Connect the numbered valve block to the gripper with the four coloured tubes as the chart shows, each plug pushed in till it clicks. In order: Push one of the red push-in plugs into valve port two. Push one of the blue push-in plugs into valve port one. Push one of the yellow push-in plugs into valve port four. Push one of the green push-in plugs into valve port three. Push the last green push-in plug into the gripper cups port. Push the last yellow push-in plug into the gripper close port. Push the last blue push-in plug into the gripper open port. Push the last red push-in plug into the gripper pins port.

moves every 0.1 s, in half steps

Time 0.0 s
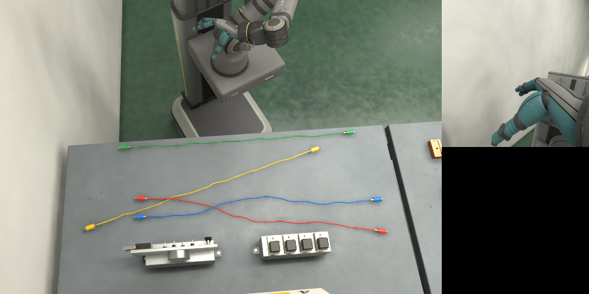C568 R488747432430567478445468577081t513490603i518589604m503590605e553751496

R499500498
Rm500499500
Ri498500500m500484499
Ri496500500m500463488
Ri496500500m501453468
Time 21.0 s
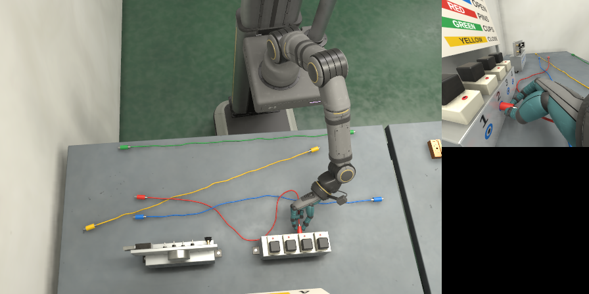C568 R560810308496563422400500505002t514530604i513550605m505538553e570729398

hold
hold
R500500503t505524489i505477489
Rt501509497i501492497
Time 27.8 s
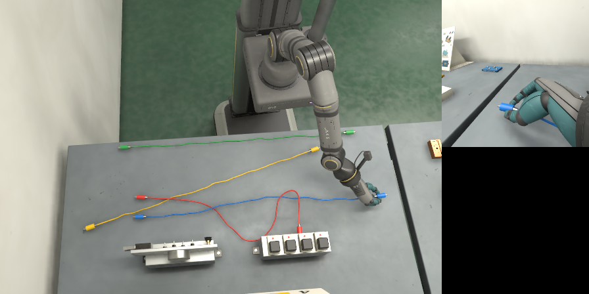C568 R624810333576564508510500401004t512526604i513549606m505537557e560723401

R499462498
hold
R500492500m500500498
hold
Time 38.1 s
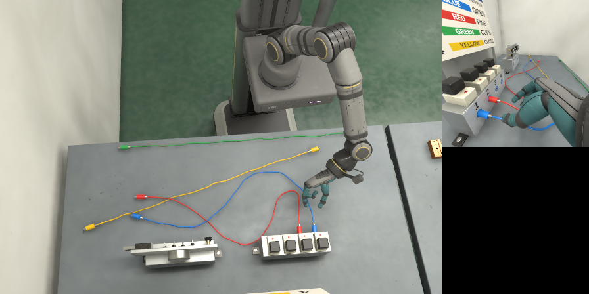C568 R569801323495570428400500506017t513519605i513560605m506536562e572719411

B496473494
B493460491
B491450489
B490443488
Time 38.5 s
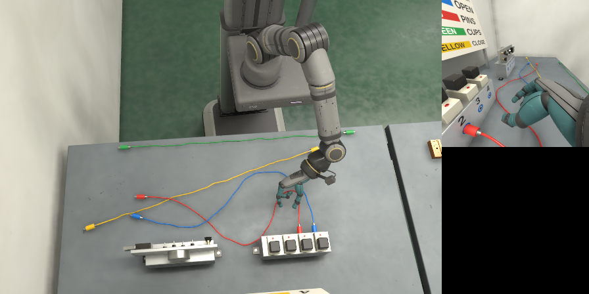C568 R546800323494570429400500509017t513519605i513560605m506536562e555719411

B490440488
B491441488
B491446489
B492455490
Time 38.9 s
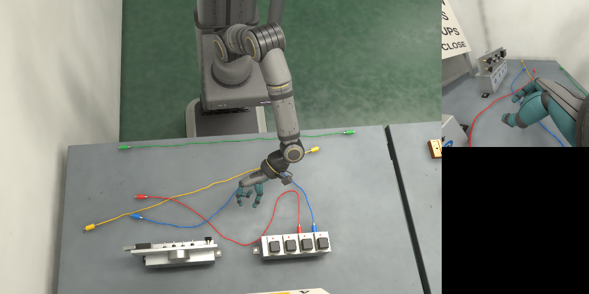C568 R517801324491570429401500512017t513519605i513560605m506536562e529719411

B494466492
B497479496
hold
hold
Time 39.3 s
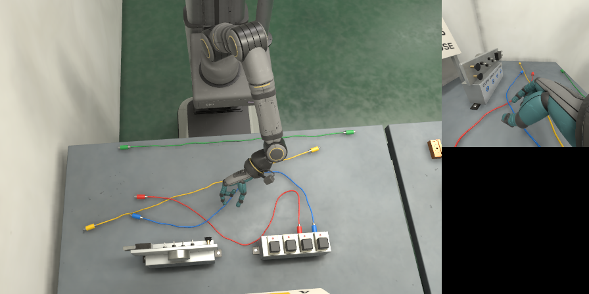C568 R508801325491570429401500513017t513519605i513560605m506536562e518719411

hold
hold
hold
R520502518498484501500
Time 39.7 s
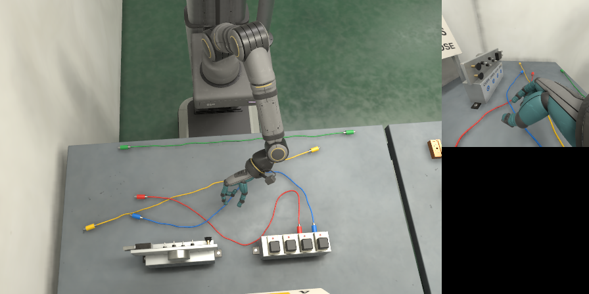C568 R508801325491570429401500513017t513519605i513560605m506536562e518719411

R541502537496466501500
R563504558494450502500
R573504568491440501500
R581508572491434501500
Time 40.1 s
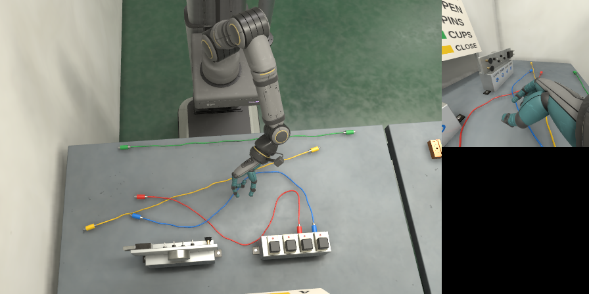C568 R519801333509567426401499486017t513519605i513560605m506536562e518714418

R584508573491432501500
R585508572491432501500
R591508565491432501500
R601508548492432503500
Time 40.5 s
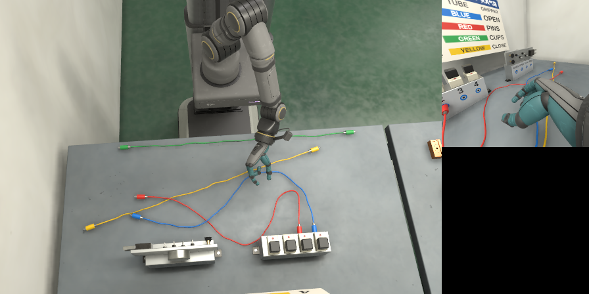C568 R532802343533563430411496455017t513519605i513560605m506536562e516710426

R608506531492432503500
R606506518494432502500
R596504510498430501500
R577504509501430502500
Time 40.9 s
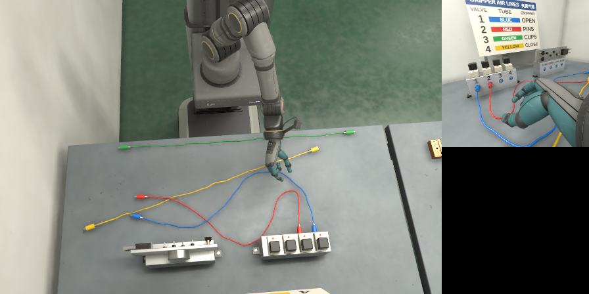C568 R552803349558562448438493422017t513519605i513560605m506536562e517710426

R561504510502430503500
R546504516504430502500
R533504523504430502500
R523504533507432503500
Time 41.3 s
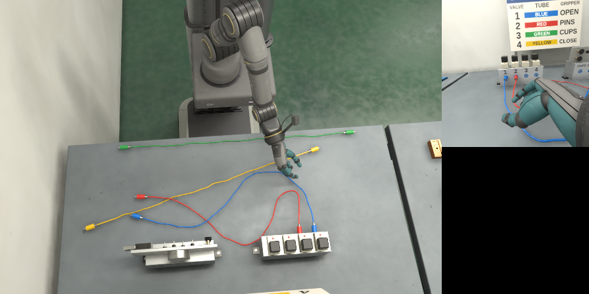C568 R561804353573564475472493404016t513519605i513560605m506536562e513710424

R516504543508432504500
R512504555508432504500
R512506565508430504500
R517512569508432504500
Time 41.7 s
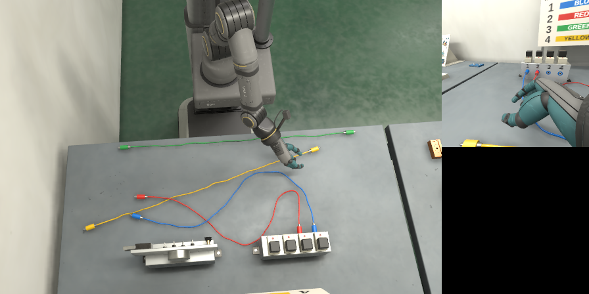C568 R564805363575566506510497401016t513519605i513560605m506536562e508710423

R522522568508436504500
R524536551505452504500
R522544531
R515536514500486500500
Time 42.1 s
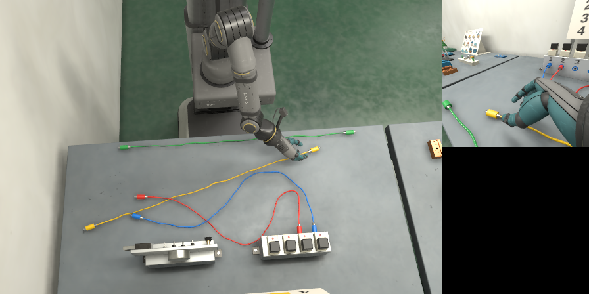C568 R567811372569567526534500406016t513519605i513560605m506536562e508712418

R508522504
R503508500
hold
hold
hold
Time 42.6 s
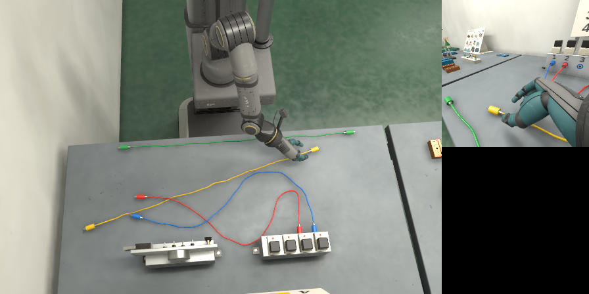C568 R568813372569567526536500407016t513519605i513560605m506536562e509714415

R513508505
R529518509502502499500
R542528514
R543530516t500504499i500498500
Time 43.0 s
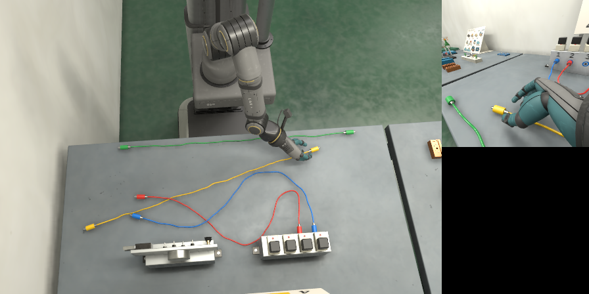C568 R573816374570567526535500406016t513519605i513560605m506536562e511715414

R535530514t500506499i500496500
R523526508
R512518504t500504500i500496500
Ri500496500
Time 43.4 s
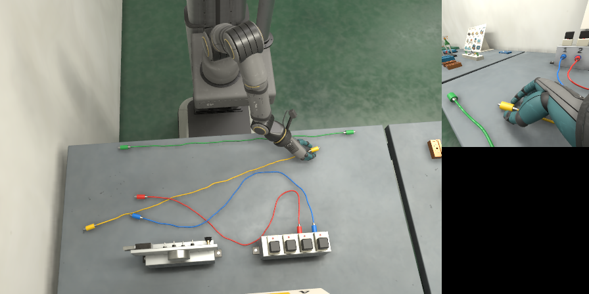C568 R577820375570567526535500406008t513525604i513555605m506536562e514718410

Rt500502500i500496500
Rt500503500i500496500
Ri500496500
R498498501t499504500i500497500
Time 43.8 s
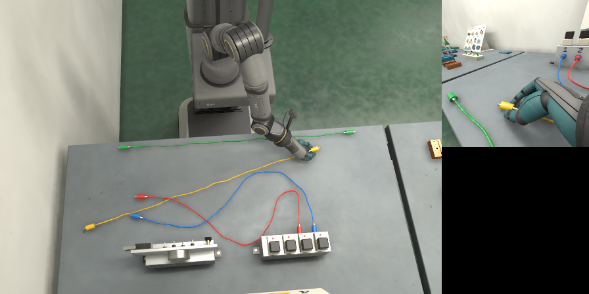C568 R577820375570567526535500406005t513527604i513552606m506536563e514718410

R498484501t500505498i501494498m500500499
R500468500t501513496i502486495m500500497
R499446498
R499432498t501507498i501493498m500500497
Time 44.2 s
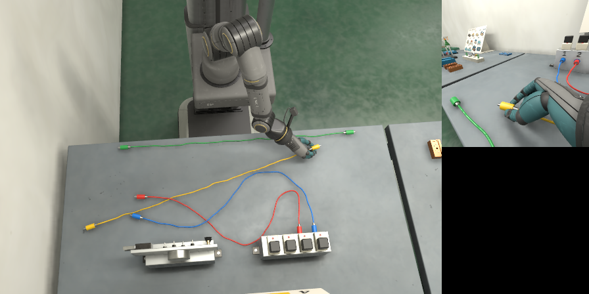C568 R577814375570567526535500406003t513528604i513550605m506536560e513716413

R499432498m500500497
R498442501
R499462498m500500497
R499480498
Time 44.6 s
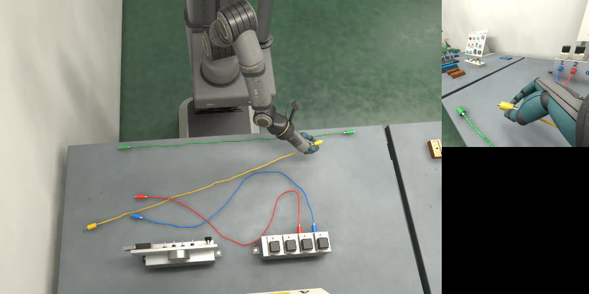C568 R577806376570567526535500406004t513528604i513551605m506537556e510711421

R499492498
Rm500500498
hold
hold
R488498486500516500500m500501498
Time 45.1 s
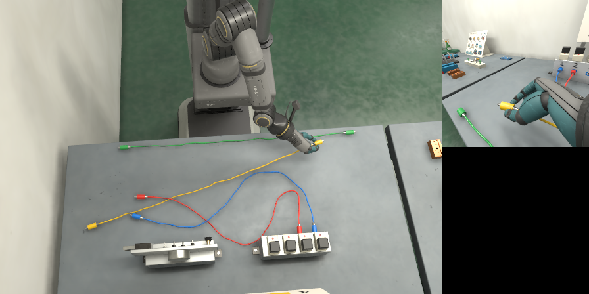C568 R577805375570567526535500406004t513528604i513551605m506537554e509710422

R479496473500534500500
R469494453500552500500
R465494441501562502500
R462494436501568502500t501508497i502492497
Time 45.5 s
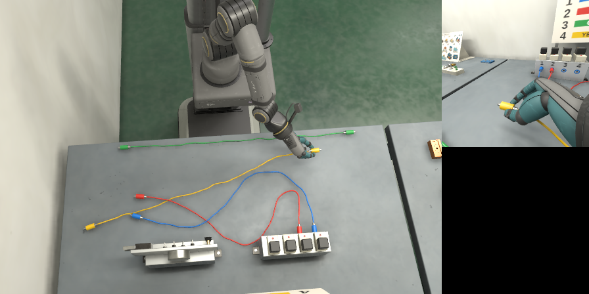C568 R573805367574567506508500400004t513528604i513551605m506538553e510709424

R459494439501572502500t501510496i502490496
R452494446501574502500t501512496i502488496
R446496452501574502500t501514495i502486495
R442498450501574502500t501516495i502485494
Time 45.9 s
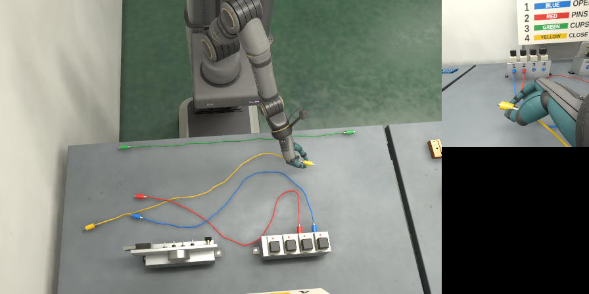C568 R566804358572567481473501404003t513528604i514550605m506538553e512709428

R440498447500574503500t502518493i503483492
R441498439500574503500i503483493
R441500431500574503500e541516485
R441502424501574502500e544524476
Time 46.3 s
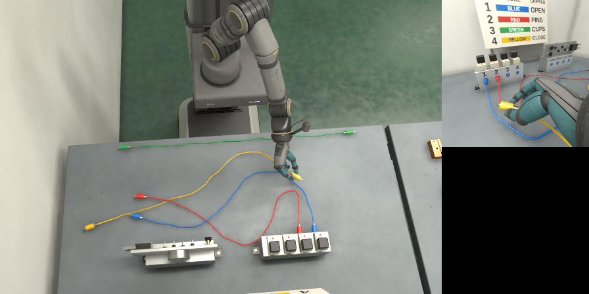C568 R556803346555568451433501425003t513529604i515550605m506538553e517710427

R439502418501572502500
R437502415501574502500
R436502413501572502500
R436504413500574500500
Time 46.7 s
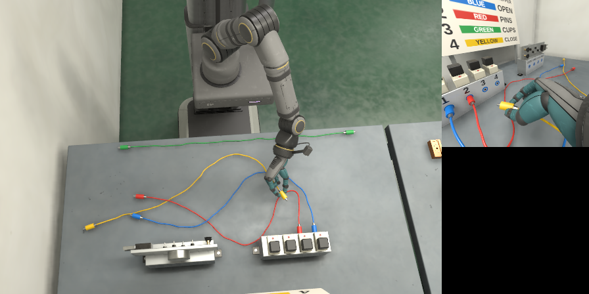C568 R545803332531568434409501458003t513529604i515550605m506538553e524715421

R437506412500570500500
R449516411500562500500t503514495i501485494
R462526412501548502500t503516494i501483493
R478534420i502482492
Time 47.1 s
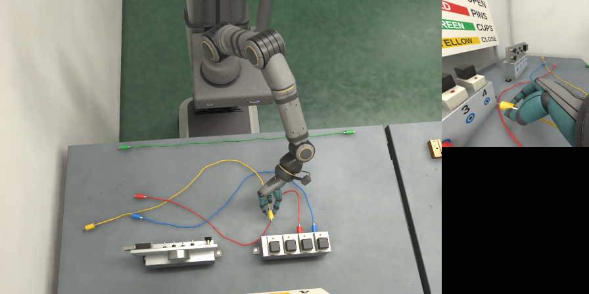C568 R537806317508569428401500490003t514529604i513550605m506538553e528725410

R488536435500514500500i503483493
R494524457
R498514480
Rt502514495i501485494
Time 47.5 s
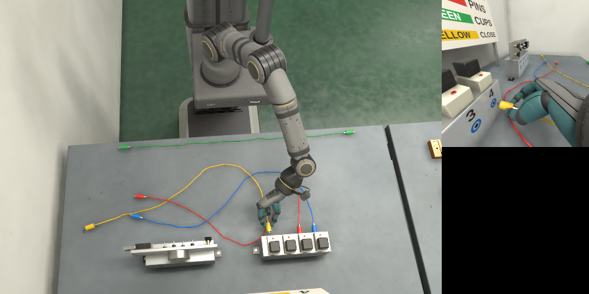C568 R536810311505569427400500493003t514529604i514550605m506538553e530733404

Rt501508498i500491497
Rt501506499i500493498
Rt501507498
hold
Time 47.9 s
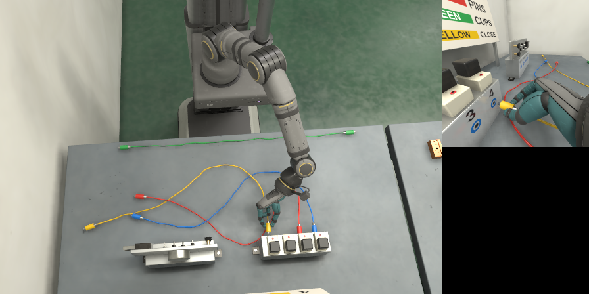C568 R536811311505568427400500493004t515528604i513551605m506538553e530733403

hold
hold
R499498496500492500500
R499498491500486500500
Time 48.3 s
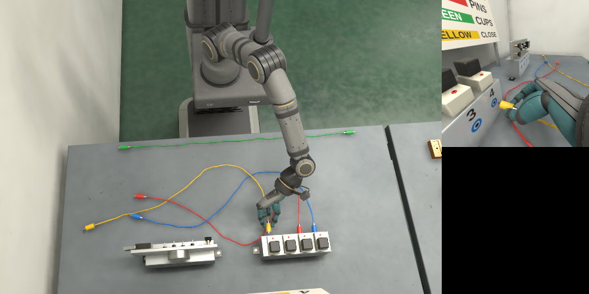C568 R536810310507568427400500491004t515528604i513551605m506538553e530733404

R499498488t499507498
R500498486500492500500
R500498486
R500500486
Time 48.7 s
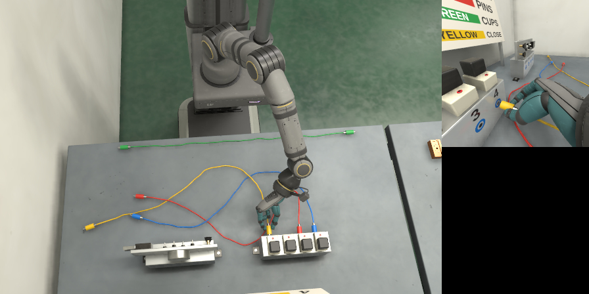C568 R536810308510568428401500487004t514528604i513551605m506538553e529733403

hold
Rt501508498i502491497
Rt502510497i502489496
Rt502512496i502487495
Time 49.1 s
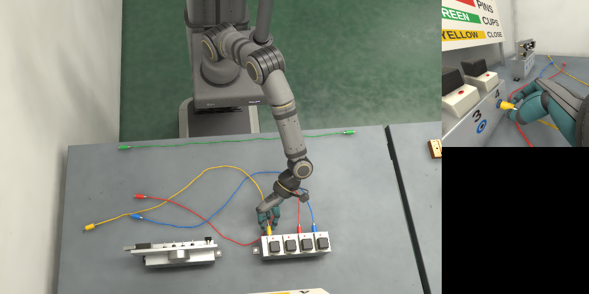C568 R536810308510568428401500487004t513528604i513550605m506538553e529733403

Rt502514495i502486495
Rt502516494i503485494
R499498496500504500500t503525488i505476488
R502498496500512500500t504528486i506472485
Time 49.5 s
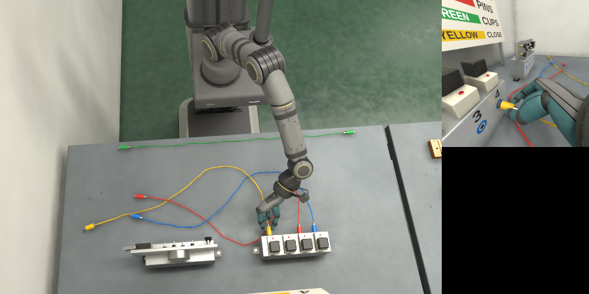C568 R536810308509568428401500488002t513529604i513550605m506538553e529733403

R504498495500522500500t504529486i506471484
R504500495500528500500
R504500495500528500500t504529485
R501502494502520499500i506471484
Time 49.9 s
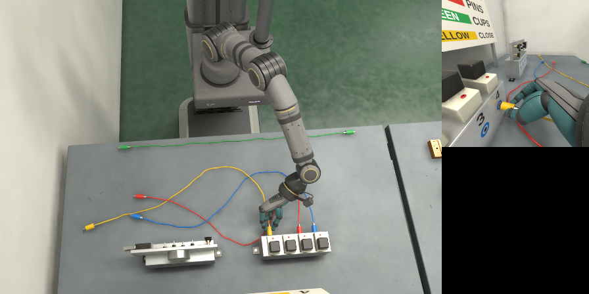C568 R537810307499568427400500501002t512530604i513550605m506538553e531738401

R498500494500512500500
R498500494500506500500
hold
hold
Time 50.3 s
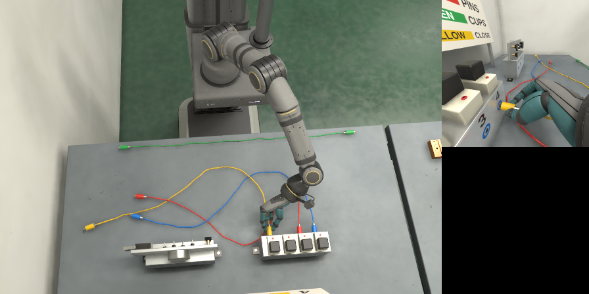C568 R537810307496569427400500505002t511530603i513550605m506538553e531740400

R497500495
hold
hold
R497500492
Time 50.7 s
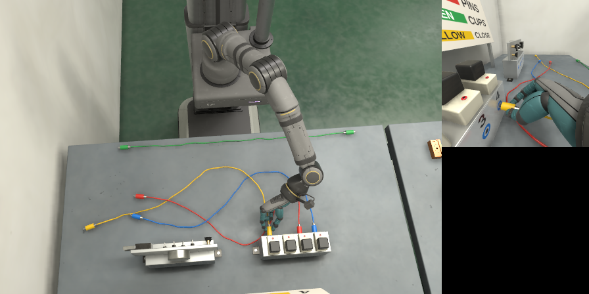C568 R537810307496569427400500505002t511530603i513550605m506538553e531740400

R497500490t507528486
R498500487
R498500487
R498500484
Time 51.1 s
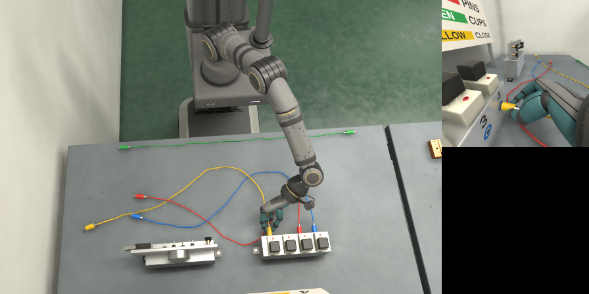C568 R537810306496569427400500505002t511530603i513550605m506538553e531740399

R499502481t509528486
R500502480
R499502478
hold
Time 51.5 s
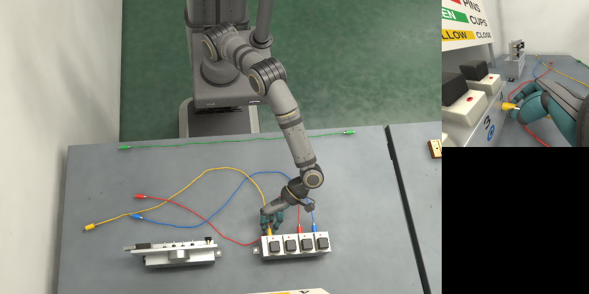C568 R537810305496569428400500506002t511530603i513550605m506538553e531742399

hold
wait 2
R499500491t510528485
R499500498
R500500503
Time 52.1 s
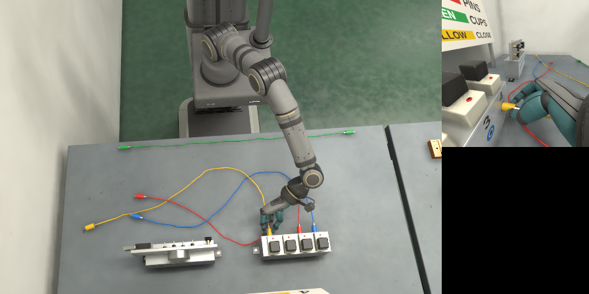C568 R537810305496569427400500505002t511530603i513551605m506538553e531741399

R499498506
R499498506
hold
hold
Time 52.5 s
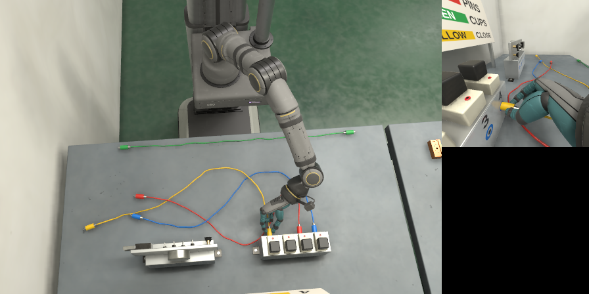C568 R537810306496569427400500505002t513530603i514551605m506538553e531740399

hold
R498498501
R500498500500502500500t506522490i504477489
Rt502508497i501492497
Rt500499500i500501500
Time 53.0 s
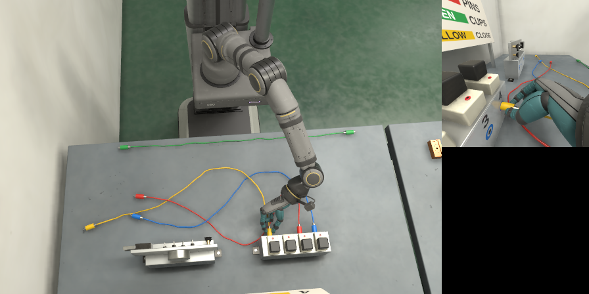C568 R537810306496569427400500506003t513529604i513551605m506538553e531741399

Rt500499500i500501500
Rt500498500i500501500
Rt501498500i500501500
R497500500t501493500i500505500m500500501
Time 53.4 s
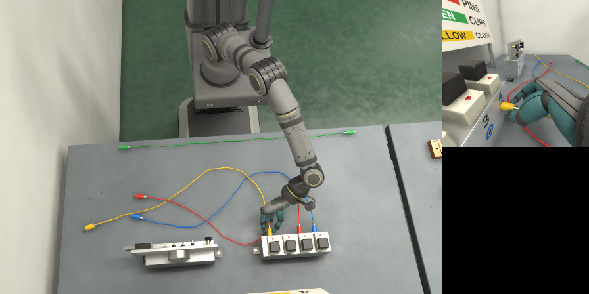C568 R537810306496569427400500506006t513527604i513554605m506538553e531741399

Rt500492501i500508500m500499505
Ri499505500m500498506
Rm500499506
R498496504m499500505
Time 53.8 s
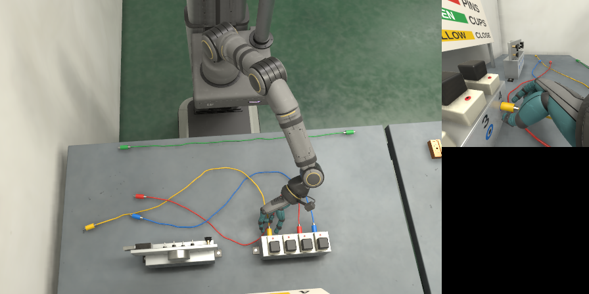C568 R537810306496569427400500506016t513520605i513560605m506536559e531741399

R498484521i500499500
R500468544500496500500
R513462574500484500500
R531464596500468500500e493408576
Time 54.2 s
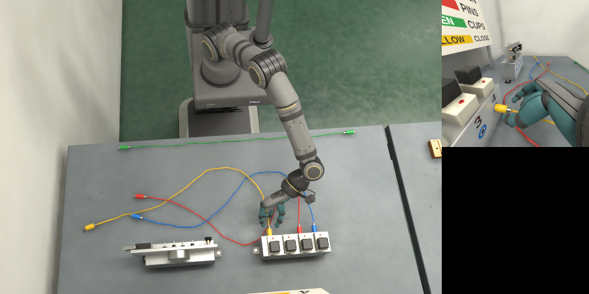C568 R537807312498568427400500503016t513519605i513560605m505536562e531734403

R551476606500450500500e492408585
R565486608499438498500e487418585
R572494608500432497500
R576500610502430499500m500500501
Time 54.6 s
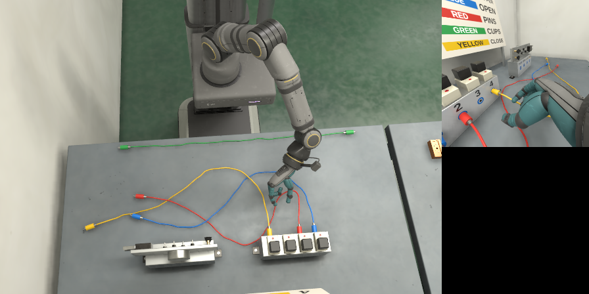C568 R548803329520567429404500473016t513519605i513560605m505536562e529720417

R578500609502430499500
R579500608502428499500
R580500605500428497500
R579502604500428497500
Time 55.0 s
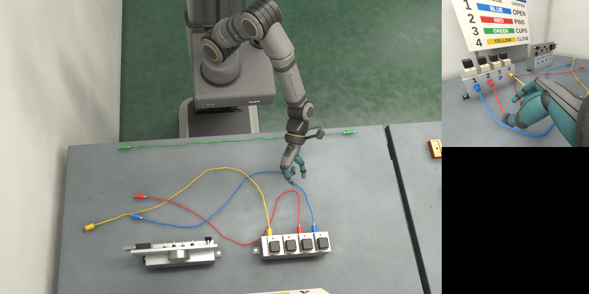C568 R562803347546567443422500437016t513519605i513560605m505536562e524713426

R579504604500428497500
R579504604499428498500
R581506604499428498500
R583506603499428498500
